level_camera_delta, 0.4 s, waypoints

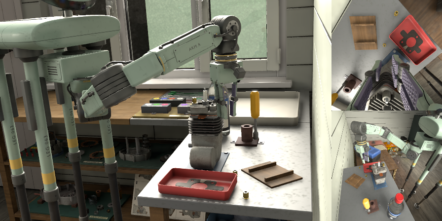R 160 327 1156, -1 100 0, -92 -1 -38, 24. Base. Camera 536, -2 26 97, 100 8 0

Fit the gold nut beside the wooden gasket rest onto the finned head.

R514654491499465500500 B500500500
